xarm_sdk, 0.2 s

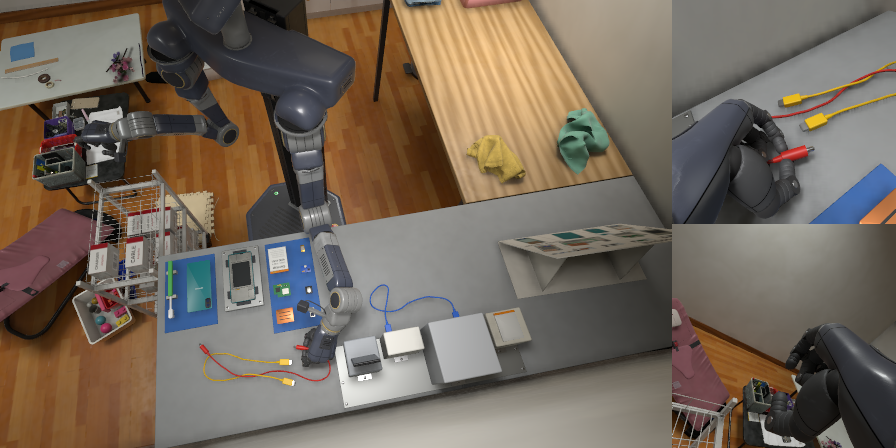R 377 -402 188, 25 -44 -86, 42 -75 50, 17, tips 17 25 106, 17 69 108, 7 43 74, -10 40 66, -21 39 60. L 495 469 13, 22 -41 -89, -88 -48 0, 2, tips 19 -34 106, 20 -56 108, 6 -45 62, -10 -44 55, -22 -42 51. Base. Camera 536 624 1157, -34 -24 -91, -55 83 -1
right.set_servo_cartesian([377.5, -401.6, 187.6, 149.8, -0.2, 29.5])
right.set_gripper_position(148)
right.move_thumb(17.2, 24.7, 106.2)
right.move_index(16.9, 69.5, 107.7)
right.move_middle(6.6, 43.4, 73.8)
right.move_ring(-9.7, 40.1, 65.9)
right.move_little(-21.0, 39.3, 59.7)
left.set_servo_cartesian([495.1, 469.0, 12.9, 179.8, -27.4, -61.5])
left.set_gripper_position(15)
left.move_thumb(19.0, -34.0, 106.3)
left.move_index(19.7, -56.2, 107.8)
left.move_middle(6.4, -45.2, 62.3)
left.move_ring(-9.8, -43.6, 55.4)
left.move_little(-22.4, -42.2, 50.9)
base.move(0.0, 0.0, 0.0)

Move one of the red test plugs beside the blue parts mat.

right.set_gripper_position(152)
right.move_thumb(17.1, 24.6, 106.8)
right.move_index(16.8, 69.4, 107.7)
right.move_middle(6.6, 43.7, 73.6)
right.move_ring(-9.9, 40.2, 65.4)
right.move_little(-20.7, 39.3, 59.8)
left.set_servo_cartesian([494.5, 469.1, 3.0, 180.2, -27.2, -61.2])
left.set_gripper_position(0)
left.move_thumb(19.5, -40.7, 103.1)
left.move_index(20.3, -50.2, 104.7)
left.move_middle(6.4, -45.3, 62.3)
left.move_ring(-9.8, -43.8, 55.2)
left.move_little(-22.1, -42.1, 51.1)
base.move(-0.1, -0.1, 0.0)
